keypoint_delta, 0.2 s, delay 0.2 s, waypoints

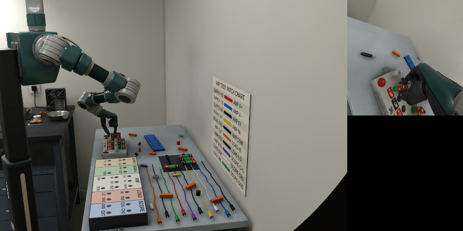R -333 552 1749, 19 98 -10, 76 -8 64, 11, tips 15 28 124, 15 64 126, 7 44 65, -10 43 57, -22 41 52. Base. Camera 627, 0 26 97, 100 1 0

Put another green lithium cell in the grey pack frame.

R534454477487502506502499498t500501500i500502500m500500505r500497507l500499505 B500501500
